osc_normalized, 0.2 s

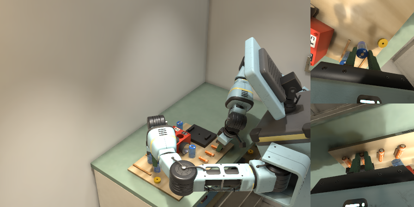R 390 -12 907, 35 -3 -94, 11 99 0, 13. L 572 266 950, 1 1 -100, -18 98 1, 32. Base. Camera -108 1240 2031, 48 -69 -54, -83 -56 -3

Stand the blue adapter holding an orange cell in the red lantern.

[-0.003, -0.001, 0.012, 0.000, 0.000, 0.000, 0.99, -0.002, -0.002, 0.008, 0.000, 0.000, 0.000, 1.00, 0.000, 0.000, 0.000]
